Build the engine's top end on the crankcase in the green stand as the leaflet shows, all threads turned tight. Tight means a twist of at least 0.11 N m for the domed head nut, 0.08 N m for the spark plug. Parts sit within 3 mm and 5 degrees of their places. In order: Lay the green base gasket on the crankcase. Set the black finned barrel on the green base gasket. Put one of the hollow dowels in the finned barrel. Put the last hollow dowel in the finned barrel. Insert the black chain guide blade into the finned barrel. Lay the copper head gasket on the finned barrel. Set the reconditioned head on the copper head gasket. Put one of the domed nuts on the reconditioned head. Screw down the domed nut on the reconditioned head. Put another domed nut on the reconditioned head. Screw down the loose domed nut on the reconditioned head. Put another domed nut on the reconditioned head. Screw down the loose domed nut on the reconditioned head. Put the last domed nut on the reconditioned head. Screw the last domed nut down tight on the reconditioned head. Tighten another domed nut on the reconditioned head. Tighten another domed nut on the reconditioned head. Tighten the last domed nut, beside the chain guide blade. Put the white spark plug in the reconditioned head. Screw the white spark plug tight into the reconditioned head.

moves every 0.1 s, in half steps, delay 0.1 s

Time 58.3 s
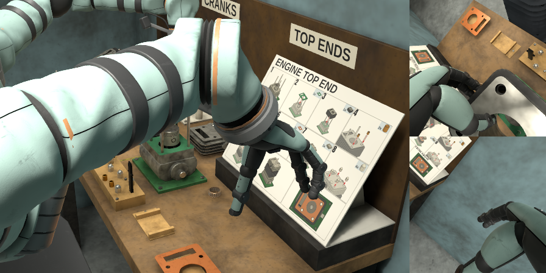C526 R522578374500600500589500546081t513490603i518589604m503590605e455539303 L485607540480589541460455580033t514479604i520433605m505433605e415555543

hold
hold
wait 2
L500502493
L500520493505500503500
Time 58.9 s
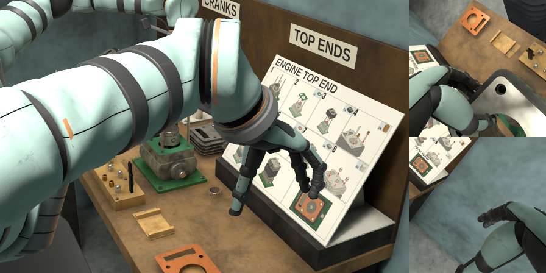C526 R522578374500600500589500546081t513490603i518589604m503590605e455539303 L485607540480589541460455580033t514479604i520433605m505433605e415555543

L497528493
L497528493
L498522492
L498516492
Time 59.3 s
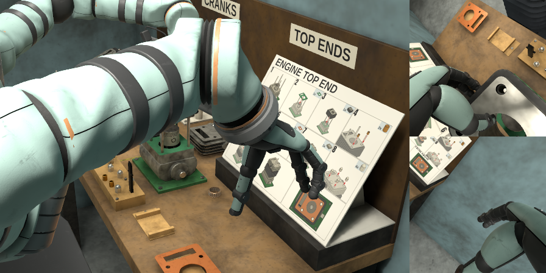C526 R522578374500600500589500546081t513490603i518589604m503590605e455539303 L485616540479589540460455580033t514479604i520434605m505433605e415559544

L497510493
L497508493
L500510493
L500514493
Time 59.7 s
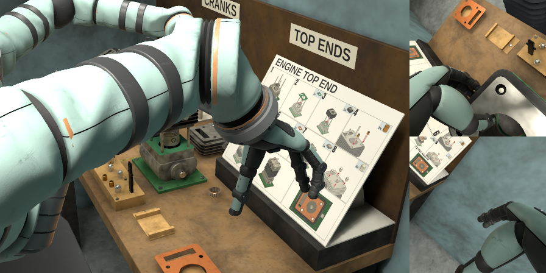C526 R522578374500600500589500546081t513490603i518589604m503590605e455539303 L485621540479589540460455580033t514479604i520434605m505433605e415561544

L497516493
L497520493e508508498
L500522493e508512498
L500518493e511512498
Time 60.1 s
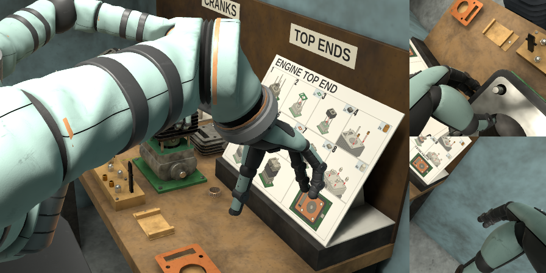C526 R522578374500600500589500546081t513490603i518589604m503590605e455539303 L485628540479589540460455580033t514479604i520434605m505433605e416564544

L497504493e507502497
Le507498497
Le507494497
L500486493e508492495
